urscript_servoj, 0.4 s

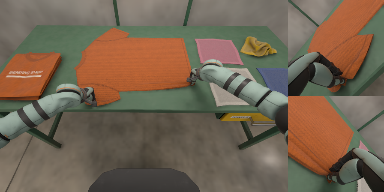R joints 51 45 -54 74 55 -60 62, 609 -257 838, 0 -1 -100, 100 -1 0, 0, tips 13 29 105, 18 42 105, 2 42 105. L joints 30 53 -44 107 47 -74 76, 487 250 837, 0 0 -100, -100 1 0, 0, tips 13 -30 106, 18 -41 105, 4 -41 106. Torso joints 291. Base. Head 0 50. Camera 109 0 1410, 58 0 -81, 0 -100 0
servoj([0.8815, 0.7889, -0.9379, 1.2979, 0.9542, -1.0477, 1.0832]) # right
rq_move(255) # right
set_thumb([0.013, 0.029, 0.105]) # right
set_index([0.018, 0.042, 0.105]) # right
set_middle([0.002, 0.042, 0.105]) # right
servoj([0.5316, 0.9319, -0.7659, 1.8604, 0.8181, -1.2948, 1.3225]) # left
rq_move(255) # left
set_thumb([0.013, -0.030, 0.106]) # left
set_index([0.018, -0.041, 0.105]) # left
set_middle([0.004, -0.041, 0.106]) # left
set_torso([0.291])
set_base([0.000, 0.000, 0.0000])
set_head([0.0001, 0.8734])

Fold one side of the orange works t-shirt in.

servoj([0.8560, 0.8653, -0.9132, 1.4645, 0.9778, -1.1464, 1.1696]) # right
set_thumb([0.017, 0.062, 0.089]) # right
set_index([0.015, 0.021, 0.094]) # right
set_middle([0.004, 0.033, 0.100]) # right
servoj([0.5064, 0.9902, -0.7347, 1.9890, 0.8662, -1.3786, 1.3840]) # left
rq_move(254) # left
set_thumb([0.017, -0.064, 0.089]) # left
set_index([0.015, -0.021, 0.094]) # left
set_middle([0.004, -0.030, 0.100]) # left
